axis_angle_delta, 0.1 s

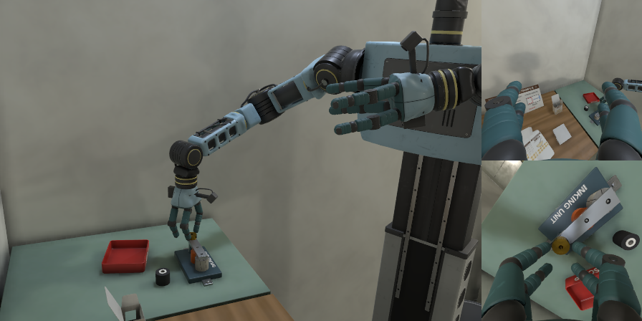R 325 -513 81, 1 1 -100, 93 36 1, 30, tips 19 -23 131, 19 23 131, -19 23 131, -19 -23 131. L 439 -23 512, 54 -81 -22, -83 -56 3, 112, tips 19 66 131, 19 -66 131, -19 -66 131, -19 66 131. Camera 1020 292 620, -72 -63 -30, -67 74 4

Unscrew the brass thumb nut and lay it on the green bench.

right position: -1.3 -0.1 0.0; rotation: 0.00 0.00 -1.00 36.5; gripper: 3.0; thumb: 0.0 0.0 0.0; index: 0.0 0.0 0.0; middle: 0.0 0.0 0.0; ring: 0.0 0.0 0.0
left position: 0.0 0.0 0.0
